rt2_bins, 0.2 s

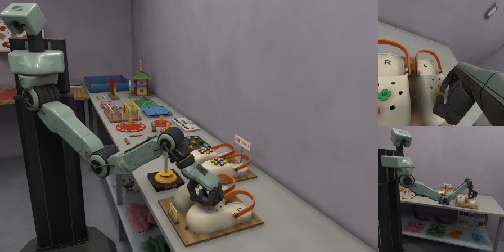R 652 518 84, 0 0 -100, 66 75 0, 4, tips 23 38 129, 24 70 131, 8 53 81, -14 50 72. Base. Camera 1421 129 667, -87 36 -33, 37 93 4

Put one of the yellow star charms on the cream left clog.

0 128 128 128 128 128 128 245 128 125 129 128 132 130 128 128 128 128 128 127 128 128 128
